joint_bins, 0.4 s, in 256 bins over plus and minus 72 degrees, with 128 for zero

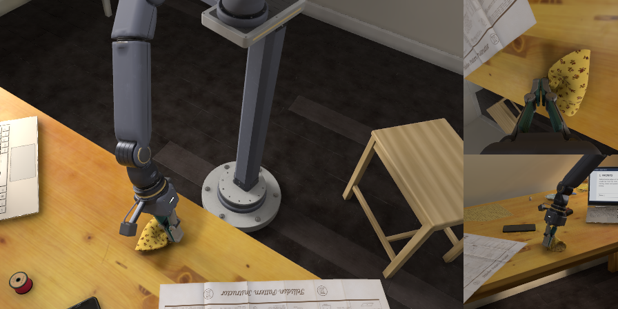R joints -1 75 28 73 -8 32 -4, 590 236 30, -3 38 -92, 32 -87 -37, 1. Camera 855 572 827, -50 -38 -77, -66 75 6

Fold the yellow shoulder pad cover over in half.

128 128 128 128 128 128 128 0
